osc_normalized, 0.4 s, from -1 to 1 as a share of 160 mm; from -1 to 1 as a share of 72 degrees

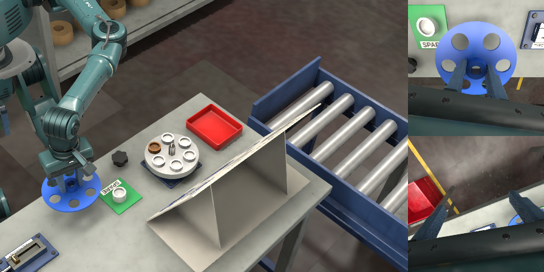R 394 -134 171, 0 0 -100, 0 100 0, 110. L 564 5 95, -1 0 -100, -2 -100 0, 33. Base. Camera 1363 -247 1151, -53 43 -73, 56 83 7

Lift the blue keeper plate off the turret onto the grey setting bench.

[0.000, 0.000, 0.000, 0.000, 0.000, 0.000, -1.00, -0.006, -0.095, -0.341, 0.000, 0.000, 0.000, 0.62, 0.000, 0.000, 0.000]
